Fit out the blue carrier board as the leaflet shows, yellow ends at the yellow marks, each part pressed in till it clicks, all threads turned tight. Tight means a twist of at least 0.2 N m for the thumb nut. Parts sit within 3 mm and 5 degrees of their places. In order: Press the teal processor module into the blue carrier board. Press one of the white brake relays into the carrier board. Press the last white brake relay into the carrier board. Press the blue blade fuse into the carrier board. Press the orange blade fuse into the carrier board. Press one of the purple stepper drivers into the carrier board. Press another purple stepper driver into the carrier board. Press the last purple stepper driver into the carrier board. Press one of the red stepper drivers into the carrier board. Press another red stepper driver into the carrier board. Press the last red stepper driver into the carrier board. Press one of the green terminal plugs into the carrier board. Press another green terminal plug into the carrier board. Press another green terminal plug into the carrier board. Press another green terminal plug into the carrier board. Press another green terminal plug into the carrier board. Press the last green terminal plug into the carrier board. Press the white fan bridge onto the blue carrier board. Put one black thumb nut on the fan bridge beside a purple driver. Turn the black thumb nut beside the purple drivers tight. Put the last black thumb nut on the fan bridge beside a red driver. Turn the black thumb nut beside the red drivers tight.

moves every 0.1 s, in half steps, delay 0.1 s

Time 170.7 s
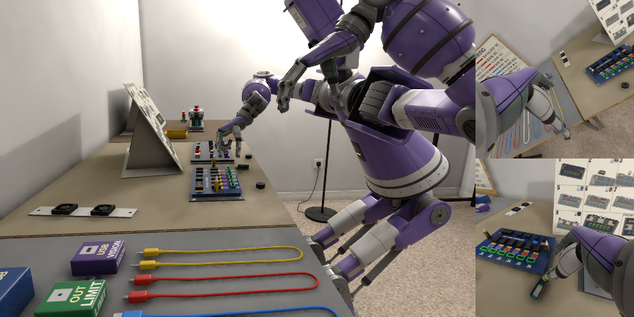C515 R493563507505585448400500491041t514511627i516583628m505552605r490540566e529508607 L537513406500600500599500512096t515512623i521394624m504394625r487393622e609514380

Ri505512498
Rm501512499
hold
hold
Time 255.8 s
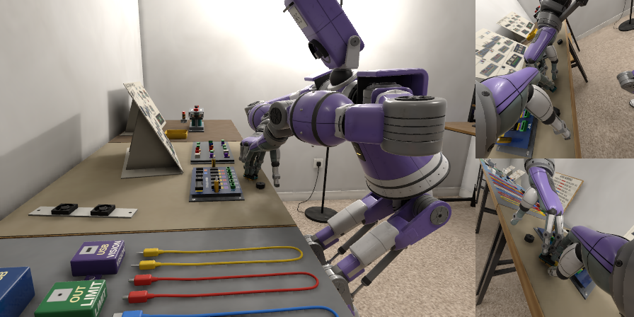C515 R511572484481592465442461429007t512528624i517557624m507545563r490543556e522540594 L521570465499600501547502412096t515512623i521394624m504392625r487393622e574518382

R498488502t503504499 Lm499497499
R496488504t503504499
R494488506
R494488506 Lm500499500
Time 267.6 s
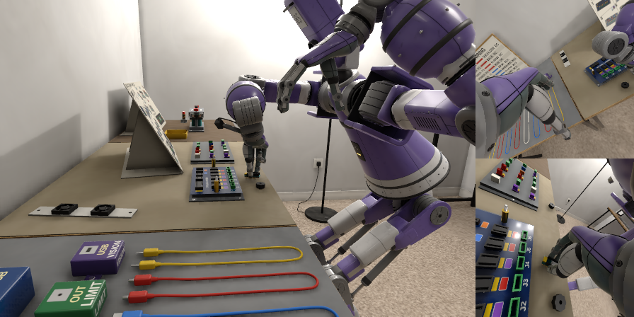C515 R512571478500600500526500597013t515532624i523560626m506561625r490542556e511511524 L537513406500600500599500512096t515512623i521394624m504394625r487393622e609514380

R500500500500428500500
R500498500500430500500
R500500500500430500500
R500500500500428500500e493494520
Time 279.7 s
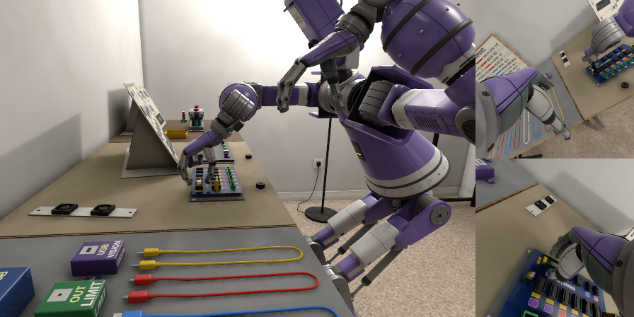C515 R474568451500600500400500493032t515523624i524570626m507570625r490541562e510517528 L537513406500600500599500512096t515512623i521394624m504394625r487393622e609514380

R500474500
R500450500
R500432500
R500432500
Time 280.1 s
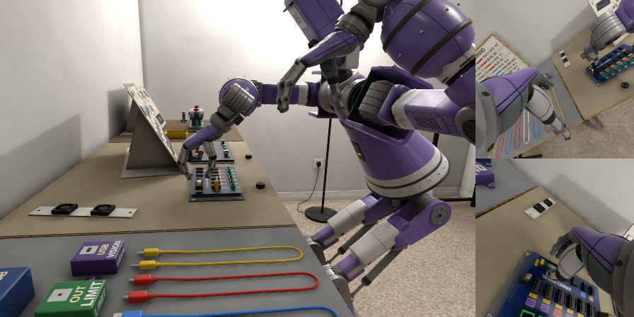C515 R474562451499600500400499493033t515522624i524570626m507570625r490540566e510514528 L537513406500600500599500512096t515512623i521394624m504394625r487393622e609514380

R500440500
R500460500
R500476500
R500490500
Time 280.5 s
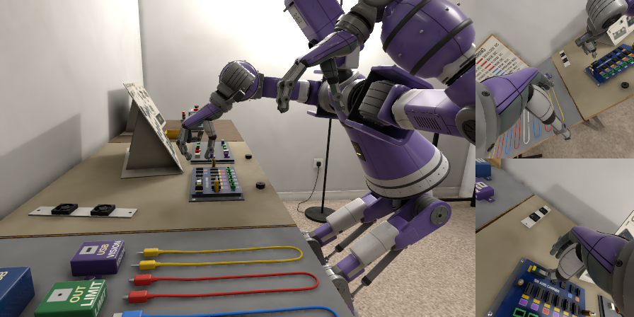C515 R474549451499600500400499493033t515522624i524570626m507570625r490540566e510507528 L537513406500600500599500512096t515512623i521394624m504394625r487393622e609514380

hold
hold
B500502500
B500508500
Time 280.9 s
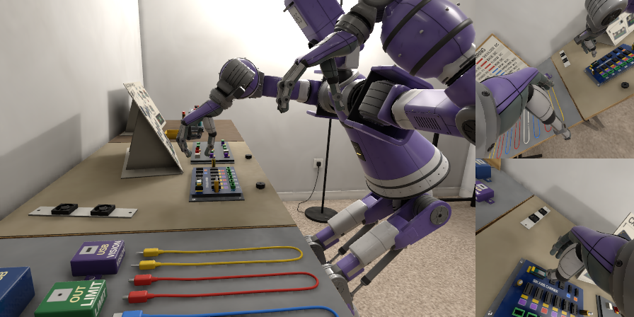C515 R474548451500600500400500493033t515522624i524570626m507570625r490540566e510506527 L537513406500600500599500512096t515512623i521394624m504394625r487393622e609514380

B499515500
B499523500
B499529499
B499532499
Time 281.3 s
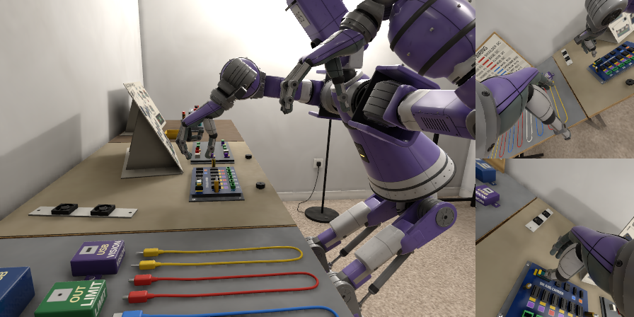C515 R475548444500600500400500493033t515522624i524570626m507570625r490540566e511506522 L538513399500600500599500512096t515512623i521394624m504394625r487393622e610514374

B499531500
B499529500
B499527500
B499520500
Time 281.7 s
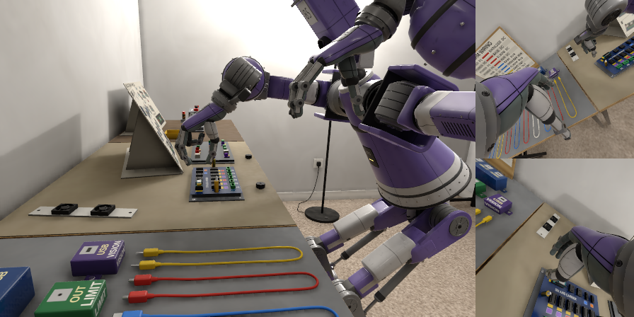C515 R477548430500600500400500493033t515522624i524570626m507570625r490540566e513506509 L540513386500600500599500512096t515512623i521394624m504394625r487393622e612514361

B499513500
hold
hold
hold
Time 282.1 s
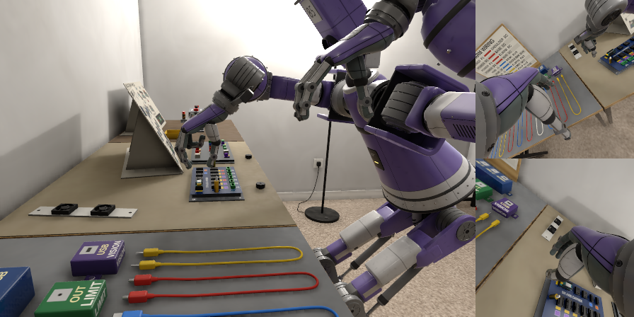C515 R478548426500600500400500493033t515522624i524570626m507570625r490540566e515506502 L541513381500600500599500512096t515512623i521394624m504394625r487393622e613514355

hold
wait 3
Ri500501500
Rt500496501i499507501m499496498
Rt500485502i497518502m498483486
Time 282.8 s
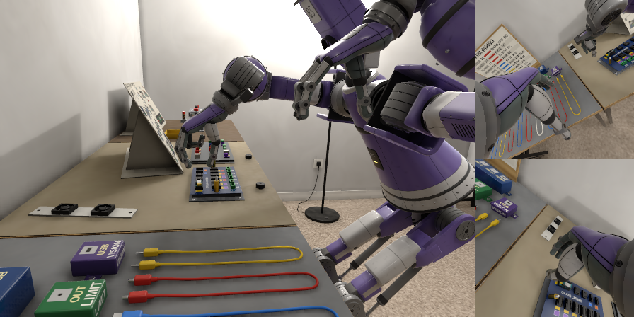C515 R478548426500600500400500493033t515522624i524570626m507570625r490540566e514506503 L541513381500600500599500512096t515512623i521394624m504394625r487393622e613514355

Rt500473501i496528500m499476469
Rt501471498i495528497m500480459
Rt501479497i494518496m501490465
Rm501497480
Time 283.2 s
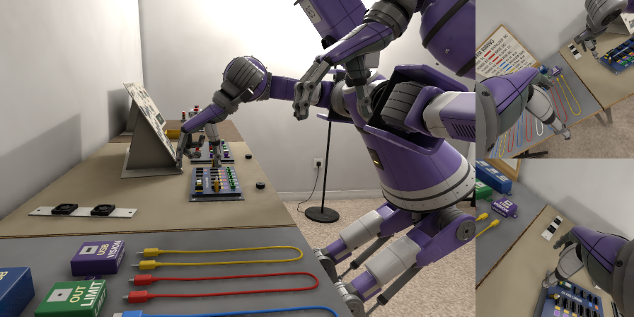C515 R478548426500600500400500493063t515495625i519601625m506545588r490540566e514506503 L541513381500600500599500512096t515512623i521394624m504394625r487393622e613514355

Rm500499492
hold
Rm500500499
hold
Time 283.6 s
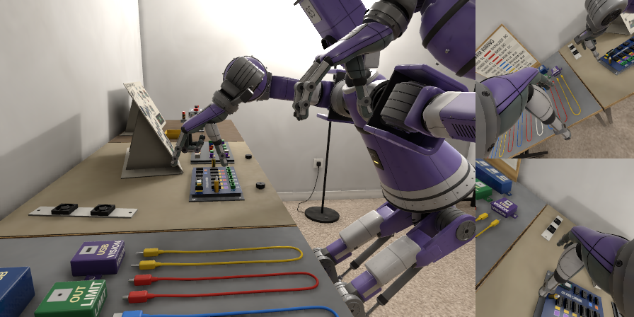C515 R478548426500600500400500493071t515488623i516605624m506544575r490540566e514506503 L541513381500600500599500512096t515512623i521394624m504394625r487393622e613514355

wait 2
R497500514t500506501i500492501
R496500532t500512501i500487501
R491502560t499515501i499483501
R488502581500498500500t499513500i499486500
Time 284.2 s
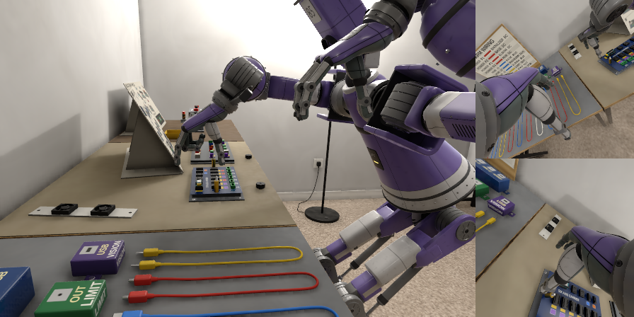C515 R478548430499600500400499493058t516496624i516595625m506544575r490540566e513506506 L541513381500600500599500512096t515512623i521394624m504394625r487393622e613514355

R487502599t500512500i500486500
R486500607500498498500t500513500i500487500
R484500609t500505500i500496500
R484502611t501513499i501489499m500500498r500500499
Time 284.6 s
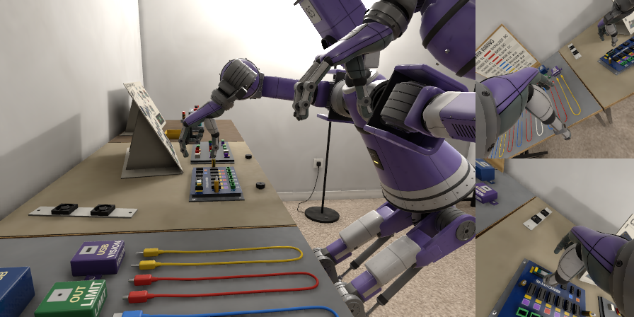C515 R475548452499600500400499491034t515512624i515578625m506544575r490540566e510507526 L541513381500600500599500512096t515512623i521394624m504394625r487393622e613514355

R486502609500498498500t500502500i500498500m500500499r500500501
R486500609t500503500
R484500611t500502500i500497500r500500501
R484502609502498500500t500513498i501486498m500500498r500500497
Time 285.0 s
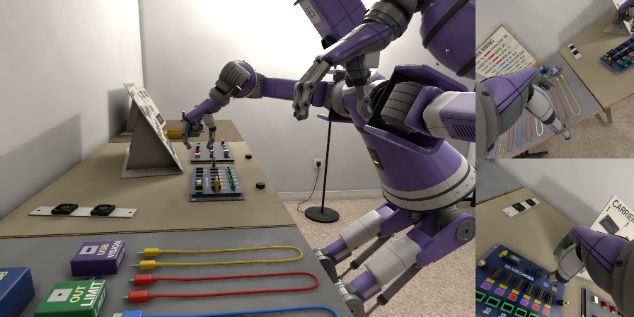C515 R472549475500600499400500491027t515517624i515575625m506544574r490540566e513508549 L541513381500600500599500512096t515512623i521394624m504394625r487393622e613514355

R484502607t500502500i500499500m500500501r500500499
R484502609t500498501i500505501
R484502609500498498500t500494501i499509501r500500502
R486502607r500500501
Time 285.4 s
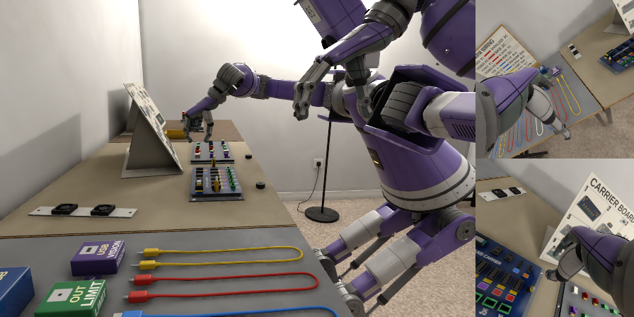C515 R468549499499600500401499489023t515520624i516573625m506543574r490540565e522510569 L541513381500600500599500512096t515512623i521394624m504394625r487393622e613514355

R486504609
R486510607
R485528597500500500500
R488548581500498500500
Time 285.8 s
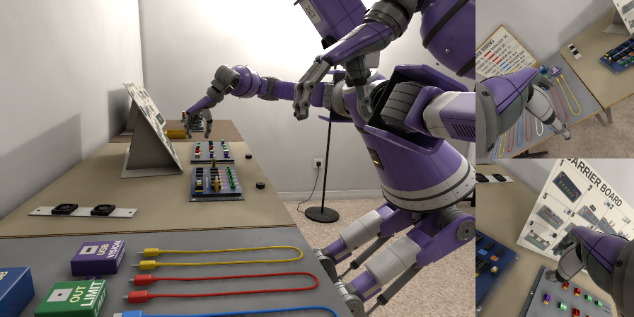C515 R465551521500600500401500489025t515519624i515575625m506544574r490540566e533513583 L541513381500600500599500512096t515512623i521394624m504394625r487393622e613514355

R493558554
R497556528
R497544510
R500530504
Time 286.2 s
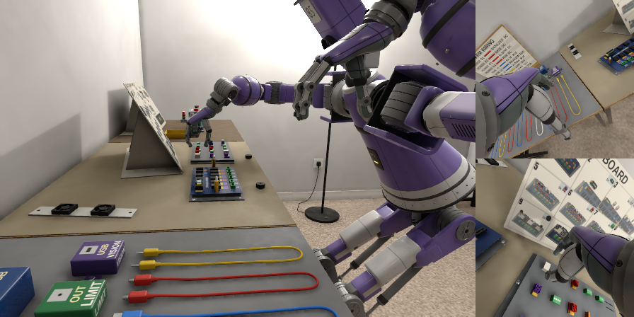C515 R464562531500600500401500487025t515519624i515575625m506544574r490540566e540517590 L541513381500600500599500512096t515512623i521394624m504394625r487393622e613514355

R500514500
hold
hold
hold
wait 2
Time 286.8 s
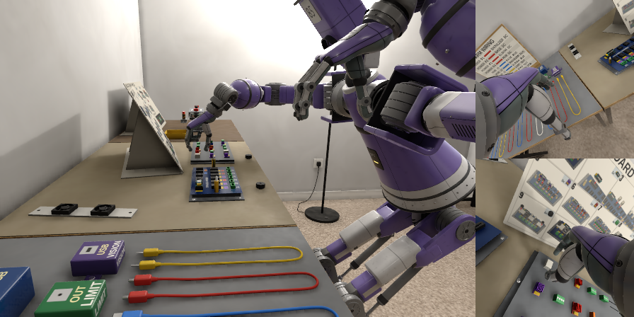C515 R464565532500600500401500488025t515519624i515575625m506544574r490540566e540519590 L541513381500600500599500512096t515512623i521394624m504394625r487393622e613514355

hold
R500506500500502500500t500506500i500496500
R498514500
R498520500t500505500i500496500
R498520502500502500500t500501500i500499500
R500518502t500505499i500495499m500500499r500500499
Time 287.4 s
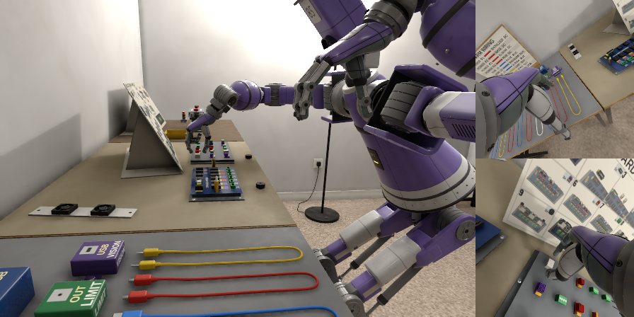C515 R464567532500600500401500488019t515524624i515572625m506544574r490540566e540520590 L541513381500600500599500512096t515512623i521394624m504394625r487393622e613514355

R500514500t500503500i500496500m501500500r500499500e500496500
Rt500504500m500500501r500500501
R500502500t500502501i500498501m500500501r500500501
R500504500t500503500i500497500
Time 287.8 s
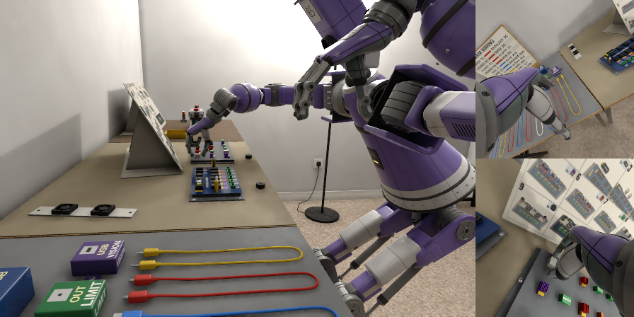C515 R464570532500600500401500489013t515527624i515568625m507543574r490540566e540519590 L541513381500600500599500512096t515512623i521394624m504394625r487393622e613514355

R500504500t500504500i500496500
Rt500505500i500495500
Ri500496500
Rt499504500i500495500
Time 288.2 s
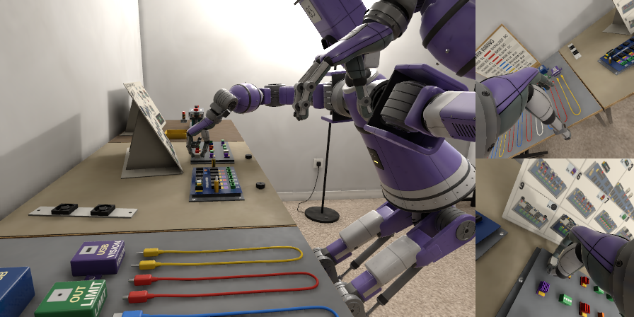C515 R464571532500600500401500489008t516531624i515564625m506543575r490540567e540520590 L541513381500600500599500512096t515512623i521394624m504394625r487393622e613514355

Rt500503499i500496499m500500499r500500499
R500498500t500508497i501491497m500500497r500500497
R500486500t501513496i502488496
R500470498t501512496m500500497r500500497
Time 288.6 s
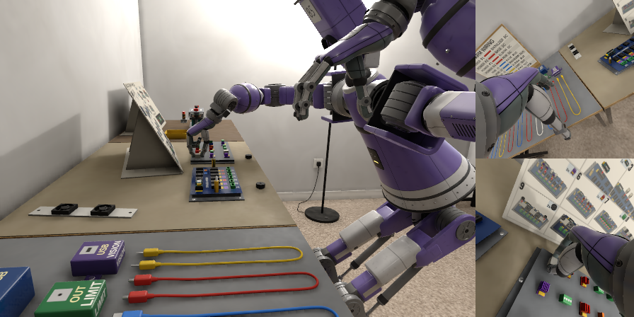C515 R464570532500600500401500489005t515533624i515562625m506543573r490540565e540519590 L541513381500600500599500512096t515512623i521394624m504394625r487393622e613514355

R503450484m500500497r500500497
R506438464t501511497m500500497r500500497
R509448434t501510497i501490497m500500497r500500497
R513464407m500500497r500500497
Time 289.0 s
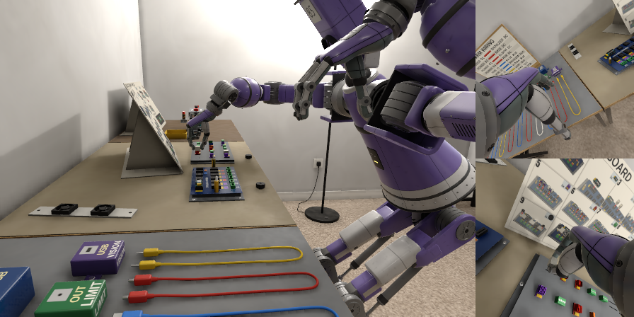C515 R464561528500600500401500489005t515533624i516562625m507544570r490540562e538517588 L541513381500600500599500512096t515512623i521394624m504394625r487393622e613514355

R513482395m500500497
R516494389m500500497r500501497e443490437
R516500391
R516500389m500500497
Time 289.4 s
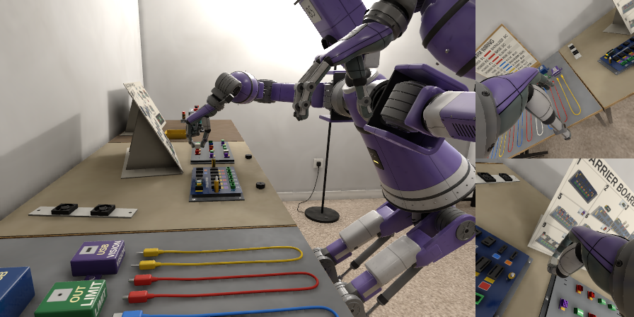C515 R467556507500600500401500489005t515533624i515562625m507544566r490540558e527515577 L541513381500600500599500512096t515512623i521394624m504394625r487393622e613514355

R516500389r500501499
R516502393500498500500
R515506395m500501499r500501499
R513512401r500501499
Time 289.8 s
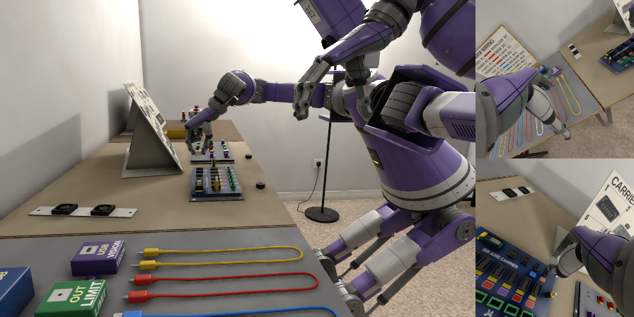C515 R471557480500600500401500489005t515533624i515562625m507544564r490542556e514514554 L541513381500600500599500512096t515512623i521394624m504394625r487393622e613514355

R510522420
R509532442
R505530472
R503524490
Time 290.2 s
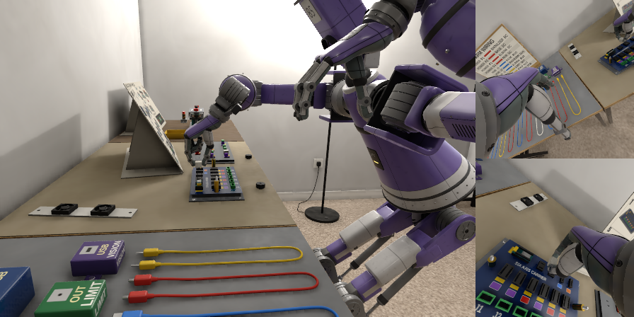C515 R473561466500600500401500489005t515533624i515562625m507545563r490543556e511516544 L541513381500600500599500512096t515512623i521394624m504394625r487393622e613514355

R500514500
hold
hold
hold
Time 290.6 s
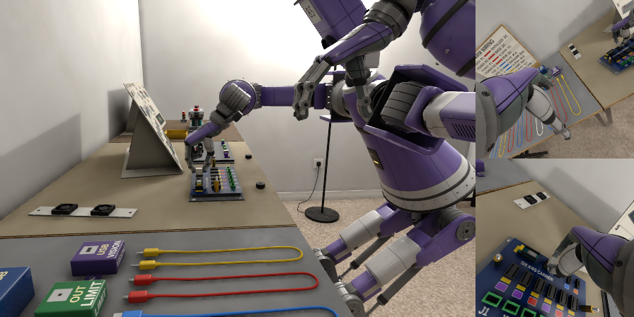C515 R473564465500600500401500488005t515533624i515562625m507545563r490543556e511518543 L541513381500600500599500512096t515512623i521394624m504394625r487393622e613514355

hold
hold
hold
R500502500
R500506500
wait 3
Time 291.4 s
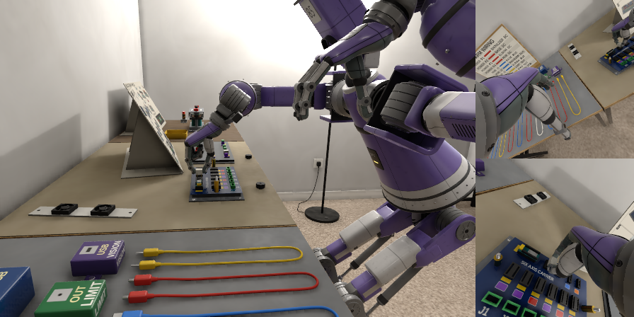C515 R473565465500600500401500488005t515533624i515562625m507545563r490543556e511518543 L541513381500600500599500512096t515512623i521394624m504394625r487393622e613514355

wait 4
R500504500t502515495i502486495r500500501
R500508500t503519493i503482493
R500510500i503481493
R500510500t502519493
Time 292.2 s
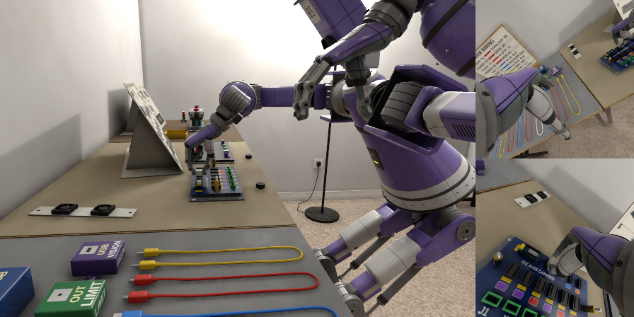C515 R473566465500600500401500488005t516533624i515562625m507545563r490543556e511519543 L541513381500600500599500512096t515512623i521394624m504394625r487393622e613514355

R500514502r500500499
R500516502
hold
hold
